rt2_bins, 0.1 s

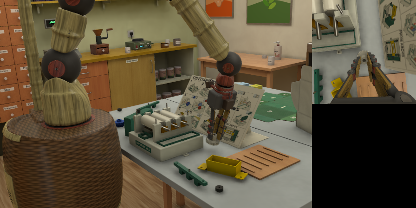R 514 -191 784, -3 27 -96, 100 2 -2, 19. Base. Camera -219 -1152 1254, 44 85 -28, 88 -47 -6

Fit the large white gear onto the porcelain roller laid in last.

0 126 126 131 142 129 129 238 128 128 128
